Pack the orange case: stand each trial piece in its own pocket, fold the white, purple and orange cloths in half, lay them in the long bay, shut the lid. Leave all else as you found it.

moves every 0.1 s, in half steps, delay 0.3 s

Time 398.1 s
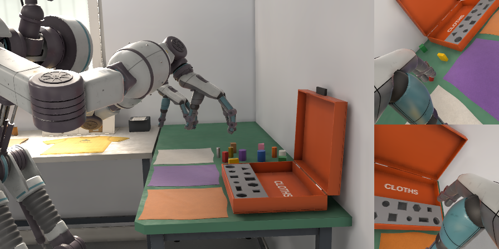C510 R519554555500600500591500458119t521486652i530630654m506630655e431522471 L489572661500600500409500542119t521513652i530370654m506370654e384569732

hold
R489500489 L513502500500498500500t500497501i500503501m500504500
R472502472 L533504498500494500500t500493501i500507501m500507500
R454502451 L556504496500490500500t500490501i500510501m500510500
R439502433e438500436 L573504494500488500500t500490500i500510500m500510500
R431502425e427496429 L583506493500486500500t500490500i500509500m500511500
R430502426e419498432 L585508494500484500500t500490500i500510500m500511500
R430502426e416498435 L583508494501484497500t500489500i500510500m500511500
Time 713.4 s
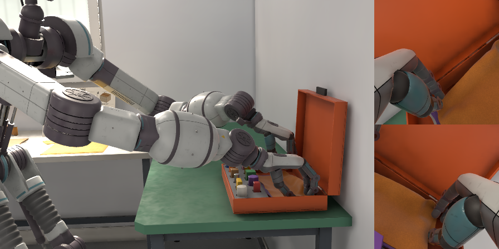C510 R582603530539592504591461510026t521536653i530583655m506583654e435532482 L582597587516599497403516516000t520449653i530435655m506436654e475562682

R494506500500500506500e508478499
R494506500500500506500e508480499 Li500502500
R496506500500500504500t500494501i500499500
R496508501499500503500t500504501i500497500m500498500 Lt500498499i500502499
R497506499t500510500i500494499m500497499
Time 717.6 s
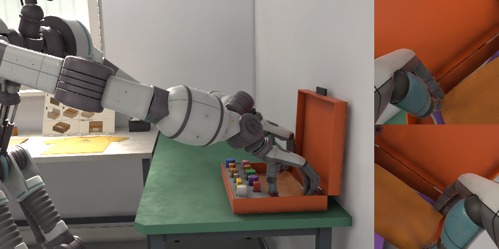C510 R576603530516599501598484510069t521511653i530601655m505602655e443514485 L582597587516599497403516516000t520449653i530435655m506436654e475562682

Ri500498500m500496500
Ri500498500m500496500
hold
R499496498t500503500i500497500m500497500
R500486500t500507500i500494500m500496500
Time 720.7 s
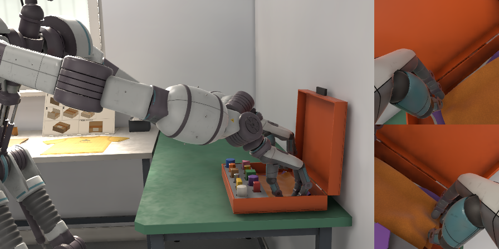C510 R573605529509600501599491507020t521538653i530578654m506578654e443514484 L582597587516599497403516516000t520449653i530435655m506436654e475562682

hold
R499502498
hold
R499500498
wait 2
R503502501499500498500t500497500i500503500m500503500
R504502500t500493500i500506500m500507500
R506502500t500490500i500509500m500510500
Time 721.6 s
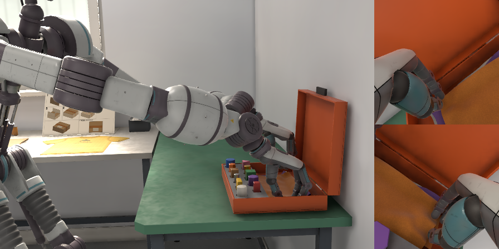C510 R573605529509600501599491507020t522538653i530578654m506578654e443514484 L582597587516599497403516516000t520449653i530435655m506436654e475562682

R507500502t500487500i500510500m500510500
R507500502t500484500i500510500m500510500
R508502499t500486500
R506502500501500502500t500489500
R507502502
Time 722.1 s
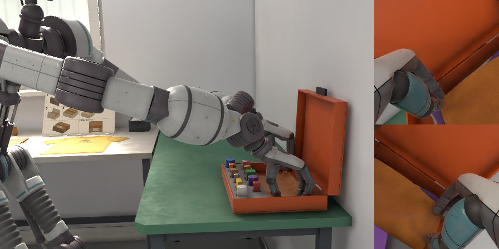C510 R574605529510599501599490507042t521527653i530589654m506590654e443515485 L582597587516599497403516516000t520449653i530435655m506436654e475562682

R507502502t500496501
R506502500t500501501
R506502500t500509500i500498500m500499500
R506502500t501514499i500495500m500498500
R504502500t501516499i500494500m500497500
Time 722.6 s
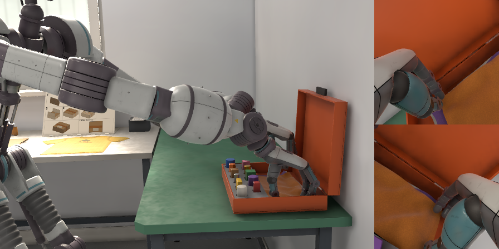C510 R576605529509600501599491507060t521514653i530594654m506594654e445515487 L582597587516599497403516516000t520449653i530435655m506436654e475562682

Rt500510499i500495500m500497500
Rt500504500m500497500
Ri500498500m500497500
Rt500499500m500497500
hold
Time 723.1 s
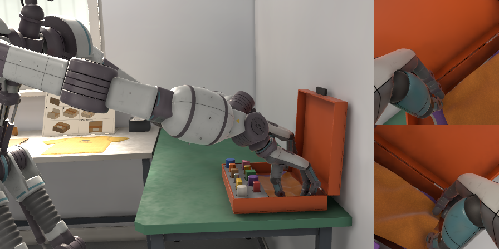C510 R577605529509600501599491507038t522530652i530588654m506591654e445515488 L582597587516599497403516516000t521449653i530435655m506436654e475562682

Rt500499500m500498500
Rt500498500m500499500
R502500499t500498501
R502498499
R503498501i500501500
R503498501
R503496501e506490504
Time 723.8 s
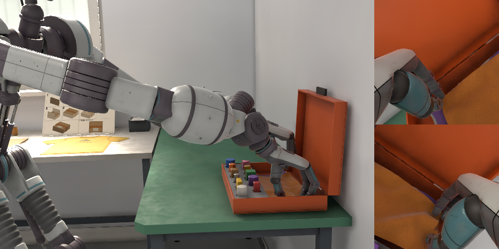C510 R577605529509600501599491507038t522528653i530586654m506587654e445515488 L582597587516599497403516516000t520449653i530435655m506436654e475562682

R503496501e506490504
R502492499
R500492500
R500484500
R498480501i500502501m500502501
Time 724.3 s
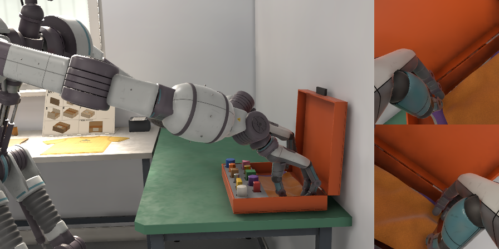C510 R578604529509600501599491507039t522528653i530587654m506587654e446514489 L582597587516599497403516516000t520449653i530435655m506436654e475561682

R493474498t500496500i500505501m500506501
R489468498499498498500t500494500i500507500m500507500
R482456498500498496500
R478446498500496494500
R473442495502496493500m500501500e473464450
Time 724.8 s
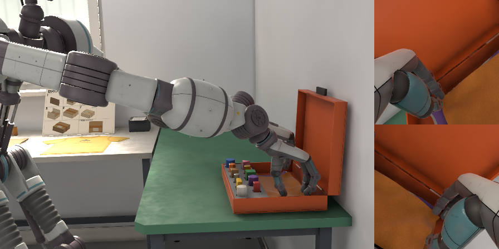C510 R577598529510599501599490507047t522524653i530592655m506592655e444510485 L582597587516599497403516516000t520449653i530435655m506436654e475561682

R467444497503498490500e470468449
R462448495502500489500
R459450494502500489500
R466462496503500490500
R478474498
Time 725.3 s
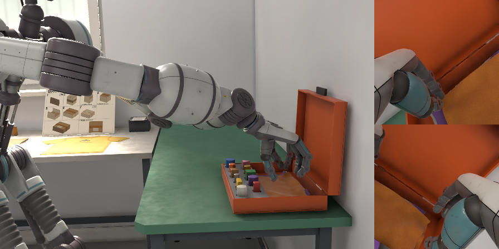C510 R570584529518598501598482509052t522522653i530595654m506594654e439504475 L582597587516599497403516516000t520449653i530435655m506436654e475562682

R489488500501498497500
hold
R500502500500500500500
R500500500
hold
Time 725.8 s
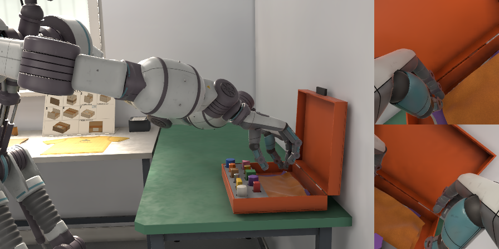C510 R564576528524597503596475510052t522522653i530595654m506594654e431503465 L582597587516599497403516516000t520449653i530435655m506436654e475561682

Rt500499500i500501500m500501500 L500498500i500502500
R490496495t500495500i500504500m500505500 L493486498503502497500t500507502i500492502m500491502
R478492491500502500500t500492500i500508500m500508500 L485468495508506493500t500530504i501471504m499470504
R465484487499504498500t500490500i500510500m500510500e475492473 L476446492511510489500t501543502i500451500m500458501
R456482486499506498500t500489500i500511500m500510500e469490469 L470432488514512486500t501544498i499462498m500460498
R453478483501506497500t500489500i500511500m500511500 L472436489515514484500t500529497i499479497
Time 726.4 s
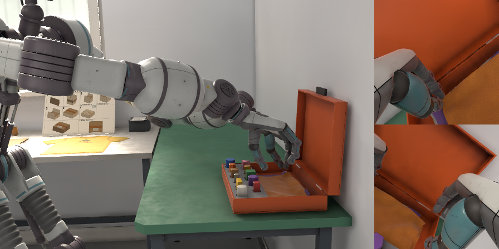C510 R563576527524597502597476509058t521519653i530597654m506598654e429502463 L582595587517598499403517517002t521453654i531430656m506431656e475561683

R453480483502504499500t500489500i500511500m500511500 L480446486517514483500t500514498i499490498m500487498
R455482483500504500500t500489500i500510500m500511500 L486454486519516482500t500504499i500495499
R456482480500504500500t500489500i500509500m500511500 L490458485520518480500
R454484479500504500500t500490500i500506501m500511500 L491460486522518479500
R454484479500504500500t500490498i500509499m500510500e460490468 L490458485522518479500
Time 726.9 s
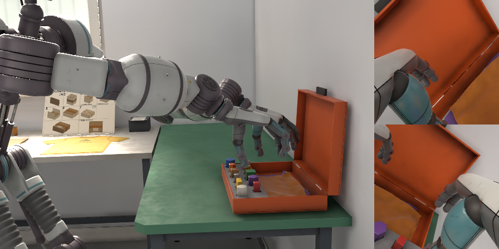C510 R552571524526596502596474505089t521504653i530613655m506613654e421501456 L576581585530595508408527530097t521502654i530384655m506384655e477557686

R454486479499506498500i500507499e462492472 L491456482519518478500e512478508
R454486474499506498500t500497499e459496470 L492458484519518478500
R456488474499506498500e457496471 L493458486520516480500
R456490474499508498500 L493460486520516480500
R456488474501508497500 L494460485520518480500
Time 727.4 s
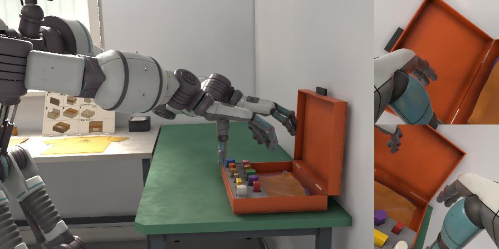C510 R540567519528596500596472501119t521487652i530628654m505629655e411500448 L574569581551584518422536550100t521502653i530382655m505382654e479553688

R455492472499508498500 L497462486520518480500
R456492469499506498500 L499462485521518477500
R457494471499506498500e455494476 L503466484521518477500
R457492471499506498500 L504466483520518480500
R455492472499508498500 L506462483520518480500
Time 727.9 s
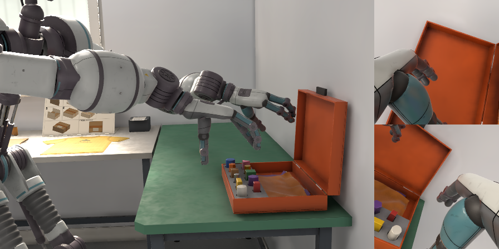C510 R528563511531595498595469494119t521486652i530628654m505630655e399501441 L573557577569568523439539569100t521502653i530382655m505382654e482548690

R455494470500508500500 L508466482519518478500
R457492471499506498500 L511466483519518478500
R457490471499506498500 L513468484520518480500e511472511
R457492471499506498500e453492483 L516470485520518480500e511470511
R457492471501506497500e451490484 L518472485519518478500
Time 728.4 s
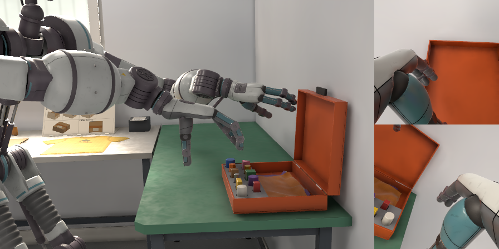C510 R516562504532594496594467488119t521486652i530628654m505630655e386501435 L575547572585548521459535584100t521502653i530382655m505382654e484543692

R456490469501508497500 L518474485519518478500
R455492470499508498500 L521478488520518480500
R456492469499506498500 L524476491520518480500
R457492471499506498500 L541476491518518480500
R458492473499506498500 L559476491515514484500
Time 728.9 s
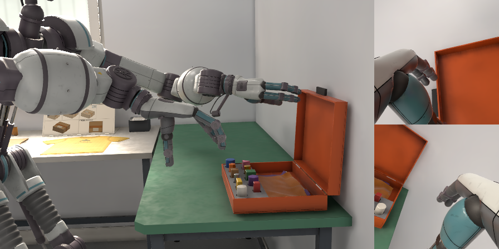C510 R505559496535594494592465483119t521486652i530628654m505630655e373500431 L580538568596526514480524595100t521502653i530382655m505382654e486536693

R466494477500506500500 L557480493512510487500
R477498483500504500500 L541490495508508493500
R488500492 L523494498505506496500
hold
R500498500
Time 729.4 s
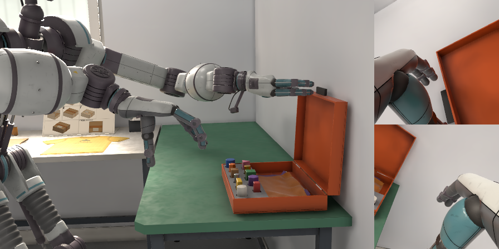C510 R493557488536593491590463477119t521486652i530628654m505630655e359500428 L591531565600509503496511599100t521502653i530382655m505382654e489531693

hold
hold
hold
hold
hold
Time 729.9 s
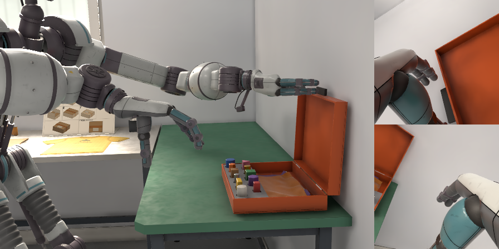C510 R492556487536593491590463477119t521486652i530628654m505630655e357500428 L594530564600507501499509600100t521502653i530382655m505382654e490529692

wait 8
L509502501499502498500
L519502499500502496500
L526502501
L526500501e505494492
L526500501e505492492
L523500498e505496492
L516502498e504500492
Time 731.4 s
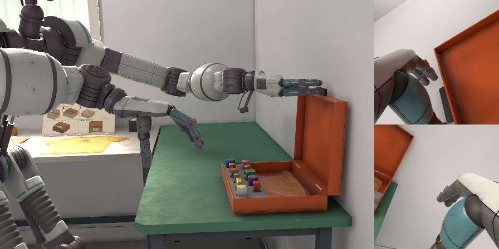C510 R492556487536593491590463477119t521486652i530628654m505630655e358500428 L597530564600505500500509600100t521502653i530382655m505382654e490530691

L513502500e502500495
L511498500e503498497
Re502494499 L506502500e501500497
hold
hold
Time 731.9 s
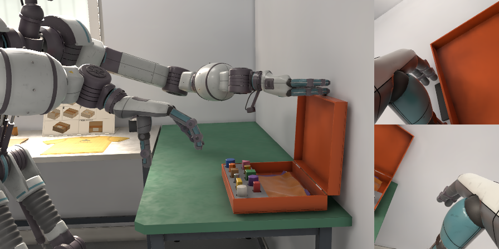C510 R492556487536593491590463477119t521486652i530628654m505630655e358500428 L603530564600505500500508600100t521502653i530382655m505382654e491529688

L500502500
hold
hold
hold
hold
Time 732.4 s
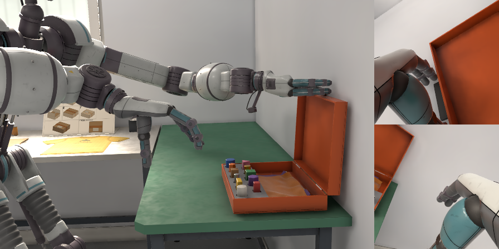C510 R492556487536593491590463477119t521486652i530628654m505630655e358499428 L604530564600505500500508600100t521502653i530382655m505382654e491529688

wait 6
L502500499t500497500i500502500m500502500
Lt500493500i500505500m500506500
L501502497t500490500i500508500m500509500
L501502497t500489500i500510500m500510500
Lt500489500i500510500m500510500
Lt499500500i500504500m500505500
Lt500501500i500499500m500505500
Lt500494500i500504500m500501500
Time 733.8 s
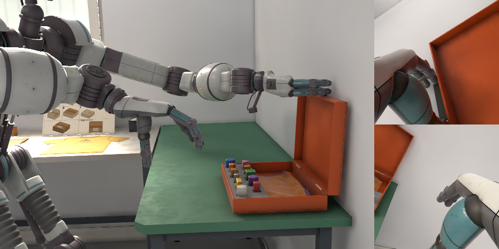C510 R492556487536593491590463477119t521486652i530628654m505630655e358499428 L604531564600505500500508600082t522493653i530390655m506391654e492530688

Lt501486500i500509500m500502500
Lt501480499i500512499m500503499
hold
Lt501480499i499514499m500504499
Lt501482499
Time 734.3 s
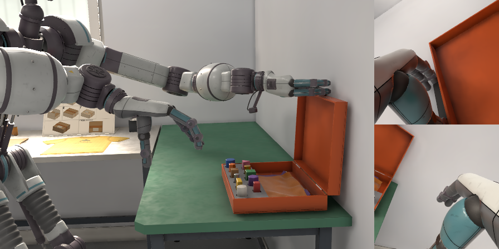C510 R492556487536593491590463477119t521486652i530628654m505630655e358499428 L604531564600505500500508600073t522490653i530395655m506398654e492530688

L499500498500502500500t501483499i499513499
Lt501485499i500512499
Lt501486500i500511500m500499501
Lt501487500i500510500
Lt501488500
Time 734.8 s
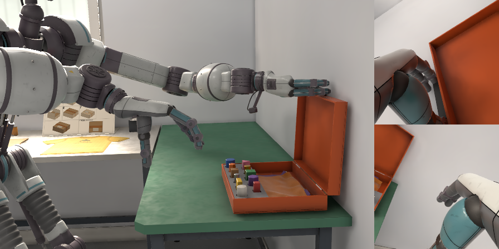C510 R492556487536593491590463477119t521486652i530628654m505630655e358499428 L604531564600505500500509600070t521489653i530394654m506402653e491530688

Lm500499500
Lt501486500i499511500
Lt501486499m500500499
Lt501485499m500501500
Lt501483499i500512499
Li500513499m500501500
Lt501484499
Lt501485499i499511500
Lt501486499m500499500
Li499510499
Lt501487499
hold
Li500510500
Lt501488500i500509500
hold
hold
hold
Li500510500
hold
hold
Lt501486499
hold
hold
L499500498500500500500
hold
Lt501488500
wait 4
Lt502486499
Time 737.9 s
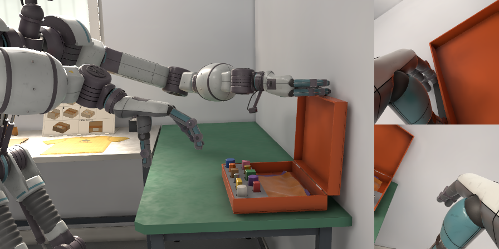C510 R492556487536593491590463477119t521486652i530628654m505630655e358499428 L604531564600505500500509600071t521490653i530395655m506401654e491530688

hold
L497498499
L490498497
L480498499499500503500
L473498497500500504500t501487500
L469496497
L463496497500500504500t501488500
L457498499500500506500t501487500
L452500499500500506500
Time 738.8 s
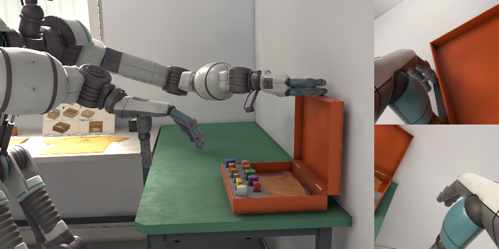C510 R492556487536593491590463477119t521486652i530628654m505630655e358499428 L601530564600506500500509600071t521489653i530395655m506401654e491529689

L450502497500500506500t501486499e494488519
L450504497500500506500t501485499i499510499e494488519
L452504497t502484499i499511499
L456506497500502504500t502485499
L469504497500502504500t501486499
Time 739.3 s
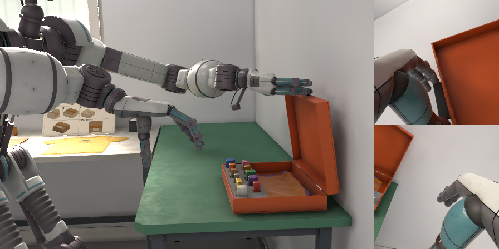C510 R492556487536593491590463477119t521486652i530628654m505630655e358499428 L589530564599511500499509600071t521490653i530395655m506401654e490527694

Lt501487500i500510500
L497500499501500502500i500509500
Lt501487500
hold
Lt501486499i499510499
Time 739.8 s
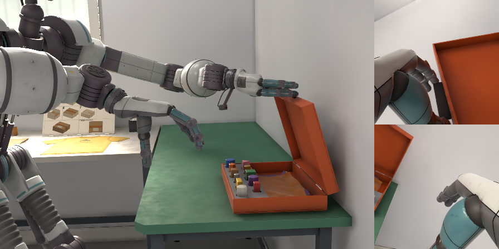C510 R492556488536593491590463477119t521486652i530628654m505630655e358499428 L580531564599514499499509600071t521490653i530395654m506401654e488526697

Lt501485499
hold
Lt501486499i500510500
L501498497
Lt501488500
Li500509500
hold
Lt501486500
Lt501485499i499510499
Lt501484499
Li499511500
Lt501485499i500510500
hold
Lt501486499
hold
hold
Lt501487500i499509500
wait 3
Lt501484499i500510499
Li500511499m500501500
hold
hold
L487502499t501486499i499509500m500499500
L471506498500500504500
L459510498500500506500t501487500
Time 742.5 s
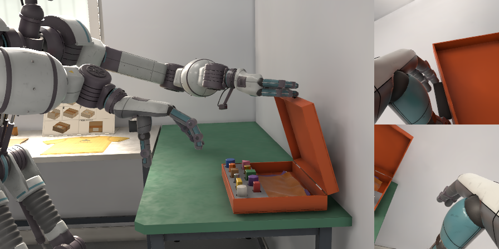C510 R492556487536593491590463477119t521486652i530628654m505630655e358499428 L580531564599515500499509600071t522490653i530395654m506402654e488526697

L454512496500500506500t501488500i500509500
L450516497500500506500
L450518497500500506500t501487500i500510500
L450522497500500506500t501485499e495502510
L450524497499500509500t501484499i500511499m500501500
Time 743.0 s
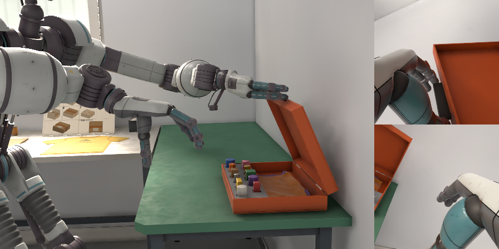C510 R492556487536593491590463477119t521486652i530628654m505630655e358499428 L571534564598519500499509600072t521490653i530395655m506401654e487527699

L450526497499500509500t501483499
L452528497501500508500t501484499
L454530496500500506500t501485499
L456534497500500506500
L456536497501500508500t501487499i499509500m500499500
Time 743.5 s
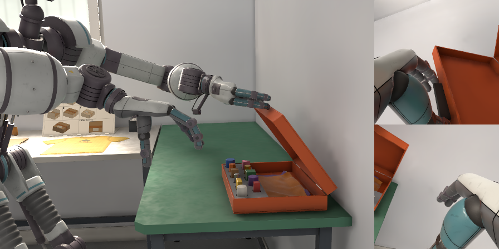C510 R492556488536593491590463477119t521486652i530628654m505630655e358499428 L558540564597525500498509600071t521489653i530395654m506402654e485528702

L458536496501500508500t501487500
L461540498501500508500t501488500i500508500
L463540497500500506500e493512503
L463542497500500506500t501486500i500509500
L467544497500500506500t501485499i500510500
